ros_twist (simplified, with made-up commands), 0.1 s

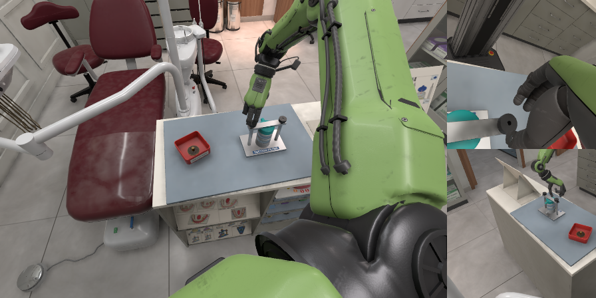R 475 -380 185, 10 1 -100, -59 80 -5, 36, tips 15 21 124, 24 72 126, 6 72 126, -10 40 66. Base. Camera 113 -38 666, 50 -30 -81, -52 -86 0

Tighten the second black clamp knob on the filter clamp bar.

twist: {linear: {x: 0.005, y: 0.001, z: -0.001}, angular: {x: 0.13, y: -0.09, z: 0.26}}
gripper: {position: 0.036}
thumb: {thumb_x: 0.000, thumb_y: 0.000, thumb_z: 0.000}
index: {index_x: 0.000, index_y: 0.000, index_z: 0.000}
middle: {middle_x: 0.000, middle_y: 0.000, middle_z: 0.000}
ring: {ring_x: 0.000, ring_y: 0.000, ring_z: 0.000}
cmd_vel: {linear: {x: 0.000, y: 0.000}, angular: {z: 0.00}}
